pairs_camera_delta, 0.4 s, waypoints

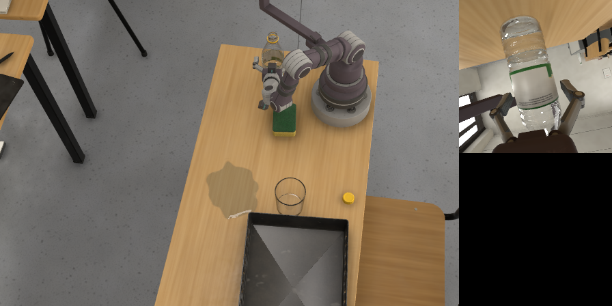R 126 -269 1817, 10 -62 78, -99 -3 10, 84. Camera 1546, -6 -50 -86

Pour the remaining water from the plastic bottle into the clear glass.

position x=+0 y=+0 z=+0 rotation rx=-0.4 ry=-0.3 rz=+0.2 grip=-25
